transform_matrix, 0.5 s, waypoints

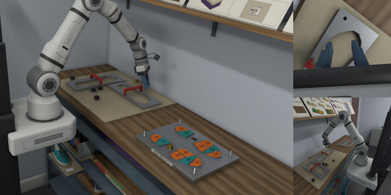R 610 -30 107, 18 -23 -96, -77 -64 1, 36. Base. Camera -442 -1271 763, 59 69 -41, 78 -62 9
matrix: 0.611 -0.771 0.182 0.610 -0.736 -0.637 -0.228 -0.030 0.291 0.005 -0.957 0.107; gripper: 0.036
base: 0.000 0.000 0.000

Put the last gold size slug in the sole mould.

matrix: 0.894 -0.313 0.322 0.672 -0.295 -0.950 -0.105 0.097 0.339 -0.001 -0.941 0.107
base: 0.000 0.000 -0.001
